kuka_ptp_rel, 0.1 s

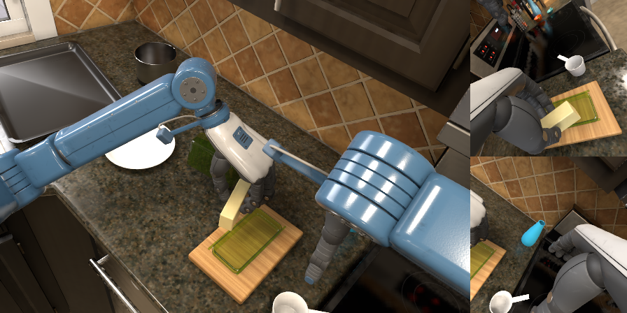R joints 100 29 -85 125 66 -97 93, 603 1 1216, 0 0 -100, 100 0 0, 136, tips 21 -15 175, 30 148 177, 6 149 178, -18 150 173, -40 147 146. L joints 34 43 -20 113 80 -91 -30, 636 244 1051, 0 0 -100, -31 95 0, 27, tips 22 -43 176, 30 -91 178, 6 -91 177, -18 -89 172, -39 -90 155. Torso joints 458. Camera 210 -64 1719, 55 43 -71, 69 -72 10

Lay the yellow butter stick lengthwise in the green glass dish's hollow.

R: PTP_REL {A1 0.01, A2 -0.05, A3 0.00, A4 0.00, A5 0.01, A6 -0.03, A7 0.03}
L: PTP_REL {A1 0.72, A2 -1.27, A3 -1.54, A4 -1.07, A5 0.83, A6 -0.61, A7 -3.26}
L: GRIP(12.1)
